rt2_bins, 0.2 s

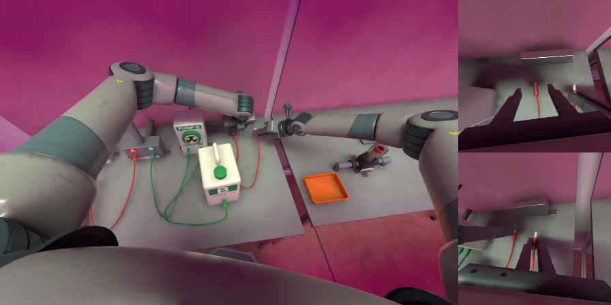R 727 -27 49, 35 60 -72, 35 -80 -49, 14. L 710 85 74, 39 16 -91, 38 -93 0, 70. Base. Camera 129 10 727, 56 10 -82, 17 -99 0

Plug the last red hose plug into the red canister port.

0 128 128 128 128 128 128 254 128 129 126 128 128 128 115 128 128 128
